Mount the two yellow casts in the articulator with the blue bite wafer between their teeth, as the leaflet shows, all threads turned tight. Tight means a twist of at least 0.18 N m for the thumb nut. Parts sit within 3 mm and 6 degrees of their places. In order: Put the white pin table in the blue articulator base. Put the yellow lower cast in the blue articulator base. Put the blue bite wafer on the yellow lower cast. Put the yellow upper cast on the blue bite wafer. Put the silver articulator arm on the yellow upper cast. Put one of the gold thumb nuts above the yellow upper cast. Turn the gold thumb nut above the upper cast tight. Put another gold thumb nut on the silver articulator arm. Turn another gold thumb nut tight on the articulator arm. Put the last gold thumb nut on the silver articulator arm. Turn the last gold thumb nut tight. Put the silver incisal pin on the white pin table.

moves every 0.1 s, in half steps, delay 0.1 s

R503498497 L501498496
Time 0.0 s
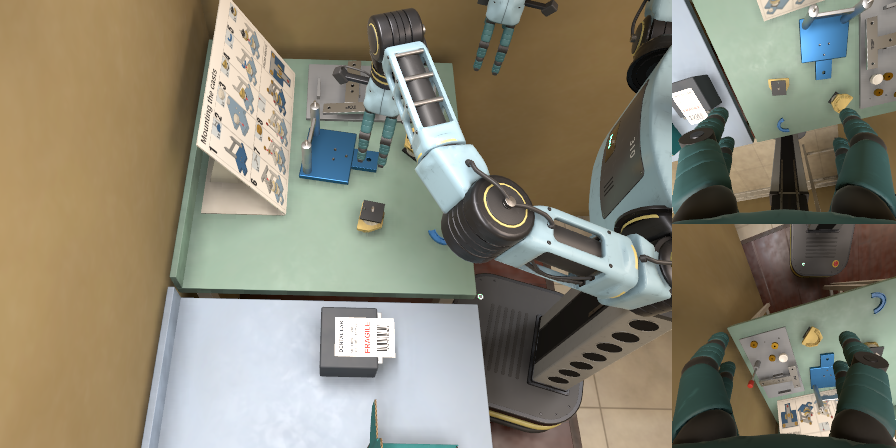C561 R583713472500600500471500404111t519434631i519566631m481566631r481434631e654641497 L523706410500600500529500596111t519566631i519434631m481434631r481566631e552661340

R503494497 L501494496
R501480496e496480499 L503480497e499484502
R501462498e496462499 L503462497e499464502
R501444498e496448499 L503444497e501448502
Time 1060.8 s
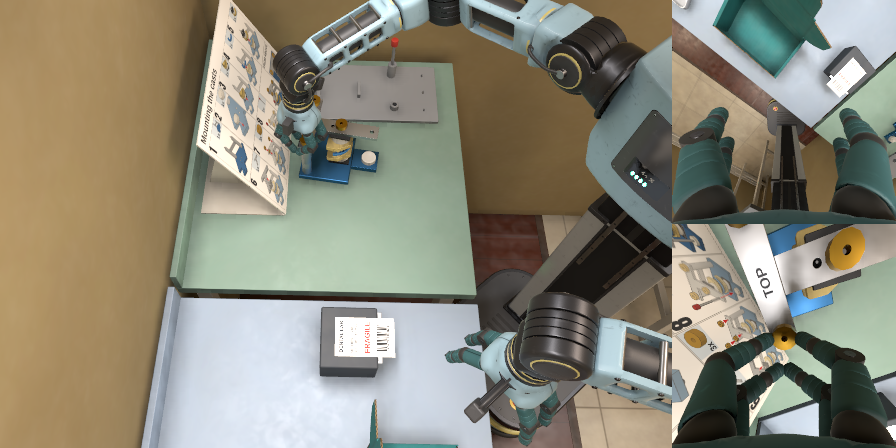C561 R485749433500600499584499445019t518483631i519519631m481506627r481493627e553675464 L556688293500600500437500578111t519566631i519434631m481434631r481566631e631643277

R496498522502636501500
R499498523500636500500
R503498524500636500500
R508498521500634500500e505498506
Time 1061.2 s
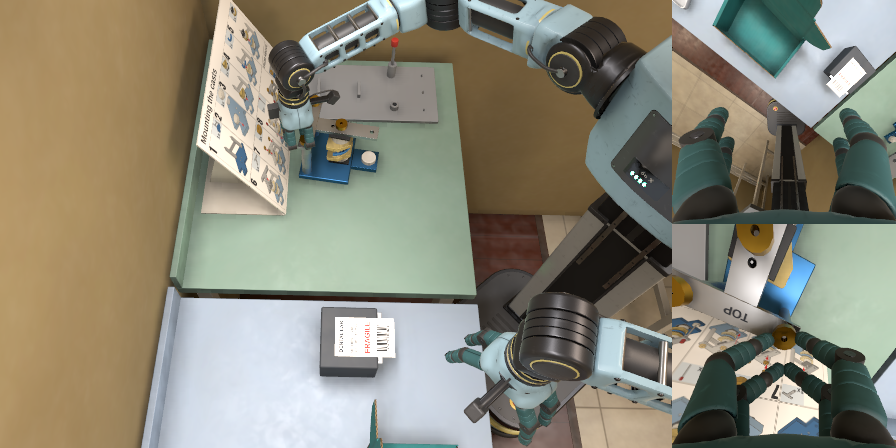C561 R483749436500600500518500402019t518483631i519518631m481506627r481493627e553677464 L556688293500600500437500578111t519566631i519434631m481434631r481566631e631643277

R513498521500632500500e506494508
R516498517500622500500e509484511
R517496513500606500500e511490512
R514498508502570501500e506498506
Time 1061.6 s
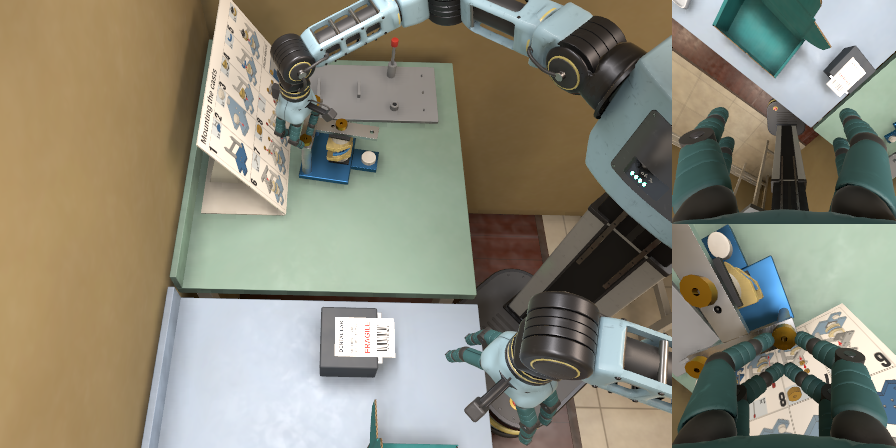C561 R484749440500600500436500423019t518483631i519518631m481506627r481493627e554674466 L556688293500600500437500578111t519566631i519434631m481434631r481566631e631644277

R511496503500536500500
hold
R506498500
hold
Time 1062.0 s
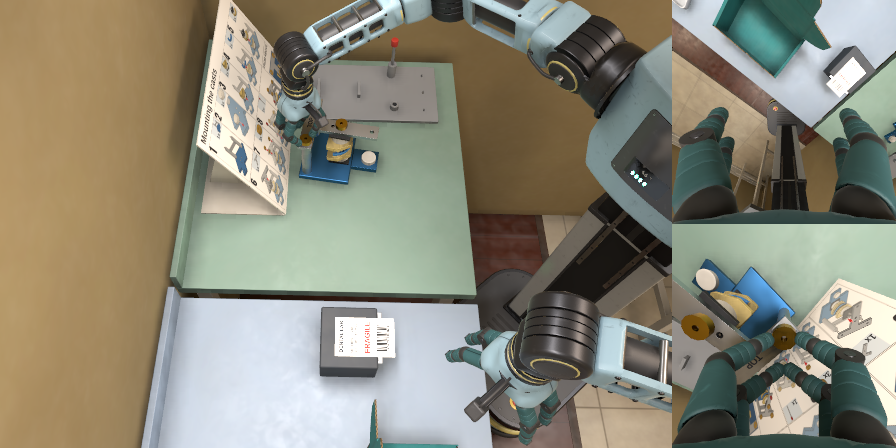C561 R485749441500600500420500440019t518483631i519518631m481506627r481493627e555675466 L556688293500600500437500578111t519566631i519434631m481434631r481566631e631643277

hold
hold
R504496499502498501500t501508497i499486495m500497498r500504498
R504496499502496501500t500503499i500495498m500499499r500501499
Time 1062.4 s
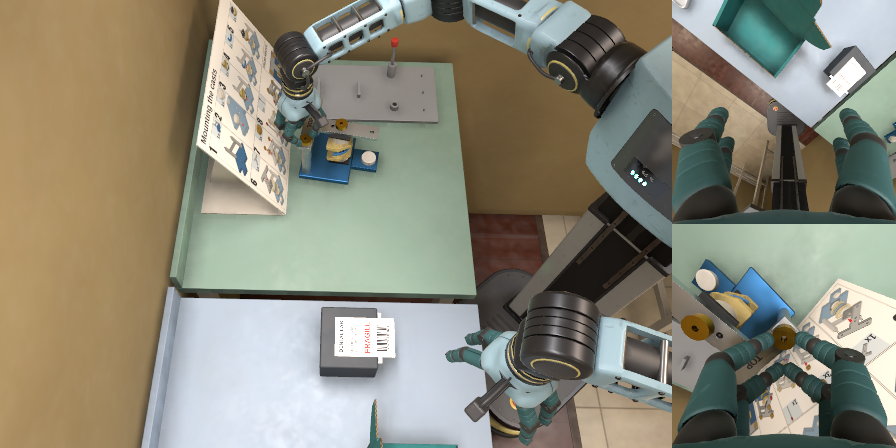C561 R485749441500600500420500440019t518483631i519518631m481506627r481493627e555674466 L556688293500600500437500578111t519566631i519434631m481434631r481566631e631643277

R504498499500488500500t500499500i500501500m500501500r500499500
R502498499499480502500t500497500i500503500m500503500r500497500
R501498496500456500500t500495500i500505500m500505501r500495501
R498498493500430500500t500494500i500506500m500512502r500489502
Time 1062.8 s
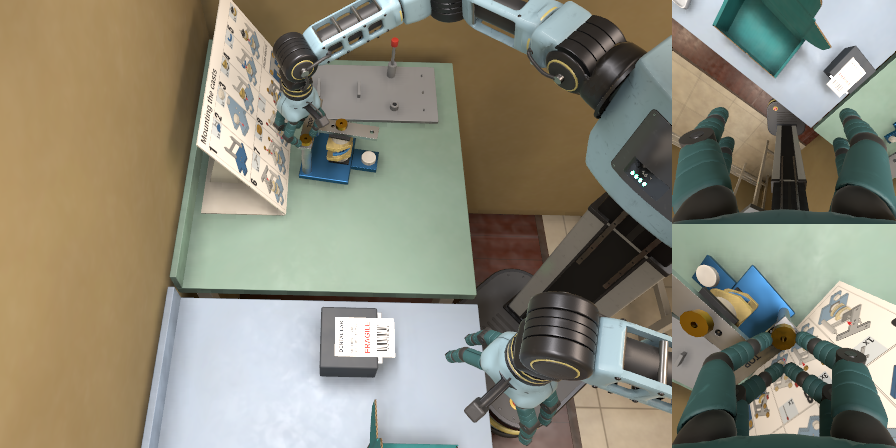C561 R484749441500600500424500435023t518480631i519520631m481508627r481492627e555674466 L556688293500600500437500578111t519566631i519434631m481434631r481566631e631643277

R496496486500398500500t500496500i500503500m500513503r500488503
R495496482500376500500t500499500m500511503r500489503
R501496477500362500500m500507502r500492502
R505498476500358500500m500504501
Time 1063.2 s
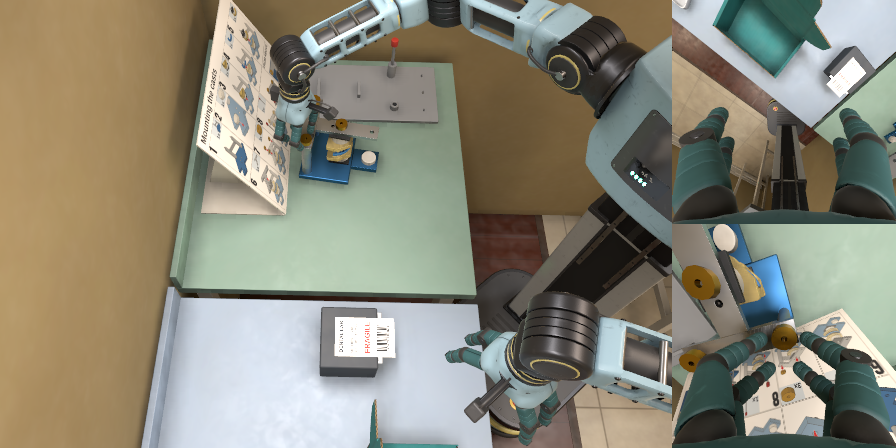C561 R483749438500600500477500403032t518475631i519524631m481520630r481480630e553678464 L556688293500600500437500578111t519566631i519434631m481434631r481566631e631643277

R511498478499356502500
R515498479499356502500
R518496482500356500500m500501500
R522496484500356500500e505492506
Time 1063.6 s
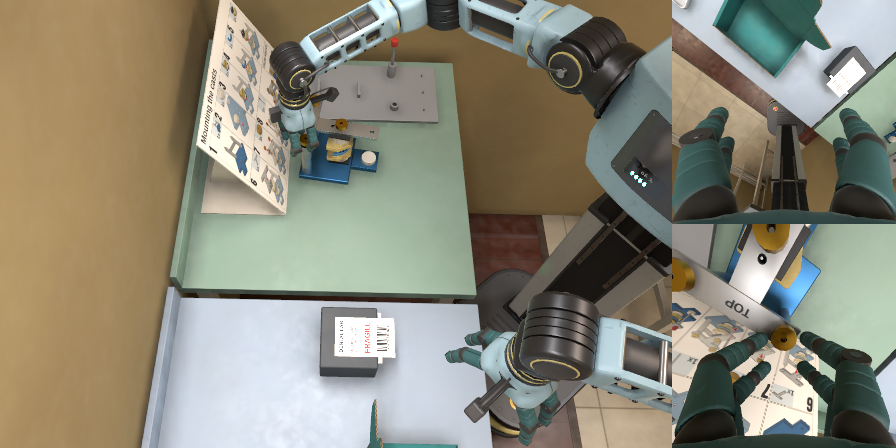C561 R484749434500600500559500420032t518476631i519524631m481523631r481477631e553676464 L556688293500600500437500578111t519566631i519434631m481434631r481566631e631643277

R524498489500356500500e504480507
R527498494500356500500
R528498498500356500500
R529496502500358500500e492420498 Le497500503
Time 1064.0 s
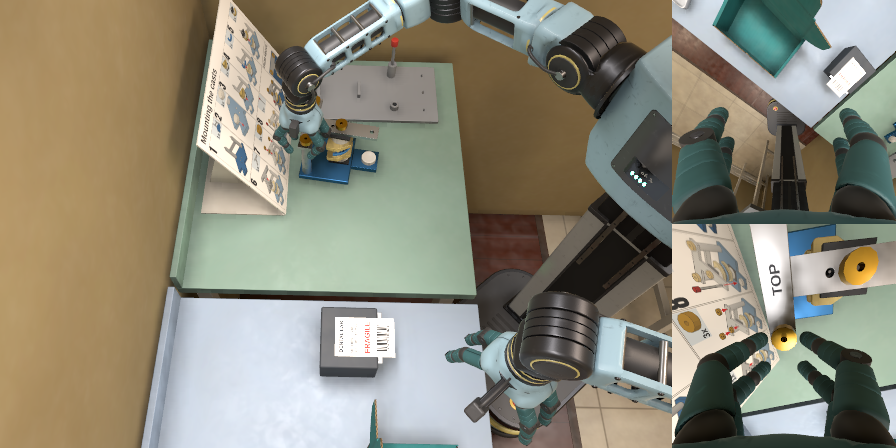C561 R487749432500600500600500493032t518476631i519524631m481523631r481477631e553669465 L556688293500600500437500578111t519566631i519434631m481434631r481566631e631643277

R529496509500358500500
R527496514498358499500
R521496519498356499500
R516496522500358500500
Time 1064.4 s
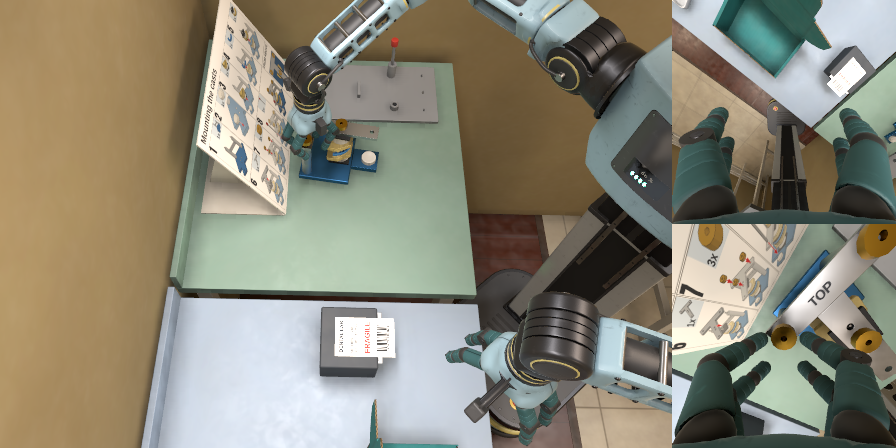C561 R491749434500600500570500571032t518476631i519524631m481523631r481477631e552657464 L556688293500600500437500578111t519566631i519434631m481434631r481566631e631643277

R512498522500368500500
R507498519500388500500
R505498512500426500500
hold
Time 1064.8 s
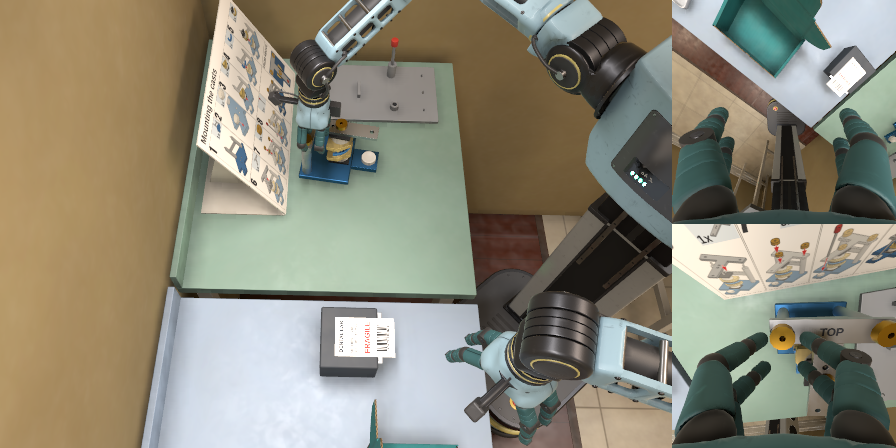C561 R492749437500600500503500600032t518476631i519524631m481523631r481477631e553654464 L556688293500600500437500578111t519566631i519434631m481434631r481566631e631643277

R504498501500488500500
hold
hold
hold
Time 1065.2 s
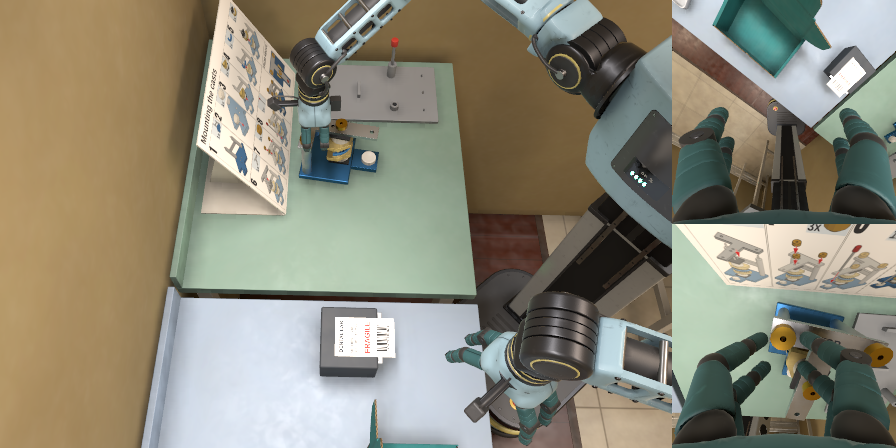C561 R492749437500600500493500600032t518476631i519524631m481523631r481477631e553654464 L556688293500600500437500578111t519566631i519434631m481434631r481566631e631643277

R504496499500504500500t500505500i500494499m500496500r500504500
R504496499500508500500
R505496497500516500500i500495500m500496500
R504496495500530500500t500505500i500496500m500496500r500504500
